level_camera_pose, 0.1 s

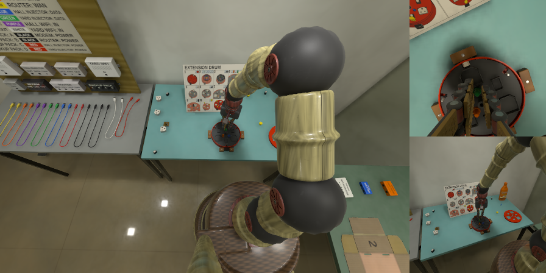R 126 800 474, 0 100 1, 93 0 -36, 14. Base. Camera 860, 0 89 45, 100 0 0
R531700369500600501593500464014 B500500500

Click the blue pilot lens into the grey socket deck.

R537695371500600500593500464014
